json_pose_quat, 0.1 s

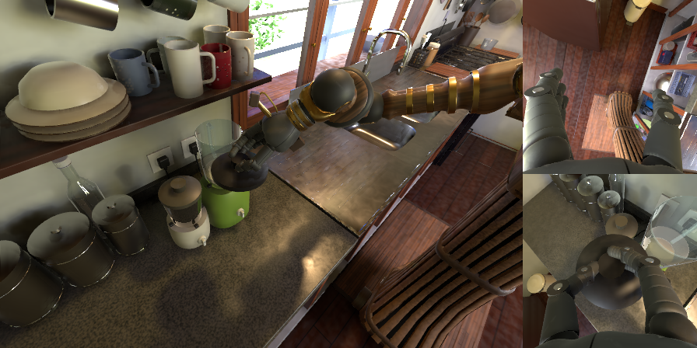R 607 -610 359, 55 -45 -71, -68 -73 -7, 31, tips 0 -23 144, 23 6 146, 0 26 146, -23 78 145. L 423 369 443, 34 0 -94, 18 -98 7, 126, tips 0 76 145, 23 -74 147, 0 -74 147, -23 -74 147. Camera 869 -297 716, -52 -49 -70, -73 69 5
{"right": {"position": [0.607, -0.610, 0.359], "rotation": [0.113, 0.854, -0.353, 0.366], "gripper": 0.031, "thumb": [0.000, -0.023, 0.144], "index": [0.023, 0.006, 0.146], "middle": [0.000, 0.026, 0.146], "ring": [-0.023, 0.078, 0.145]}, "left": {"position": [0.423, 0.369, 0.443], "rotation": [0.016, 0.980, 0.097, 0.173], "gripper": 0.126, "thumb": [0.000, 0.076, 0.145], "index": [0.023, -0.074, 0.147], "middle": [0.000, -0.074, 0.147], "ring": [-0.023, -0.074, 0.147]}}

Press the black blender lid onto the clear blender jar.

{"right": {"position": [0.587, -0.650, 0.382], "rotation": [0.143, 0.826, -0.414, 0.355], "gripper": 0.017, "thumb": [0.000, 0.004, 0.132], "index": [0.023, -0.015, 0.134], "middle": [0.000, -0.001, 0.136]}, "left": {"position": [0.424, 0.370, 0.443], "rotation": [0.016, 0.980, 0.097, 0.174]}}
